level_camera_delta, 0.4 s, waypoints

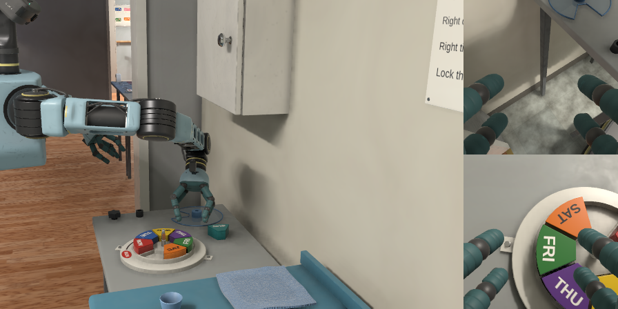R -97 530 1332, -3 76 -65, -100 -1 4, 58, tips 19 -37 131, 19 37 131, -19 37 131, -19 -37 131. L -411 488 1795, 74 64 -21, -27 0 -96, 58, tips 19 37 131, 19 -37 131, -19 -37 131, -19 37 131. Base. Camera 1490, 1 26 97, 100 -3 0

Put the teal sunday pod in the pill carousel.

R531500541500415500501t500500500i500501500r500500500 L500500500500501500501i500500500m500500500r500500500 B500500500
